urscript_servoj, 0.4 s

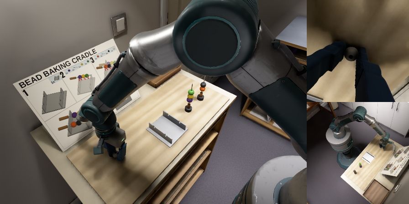R joints -6 47 94 1 39 96, 623 66 25, 0 1 -100, 100 0 0, 25. Torso joints 227. Camera 306 313 661, 35 -61 -71, -88 -48 -2
servoj([-0.1081, 0.8196, 1.6369, 0.0104, 0.6771, 1.6680])
rq_move(185)
set_torso([0.227])

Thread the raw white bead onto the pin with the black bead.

servoj([-0.0998, 0.7628, 1.6486, 0.0100, 0.7208, 1.6604])
rq_move(191)
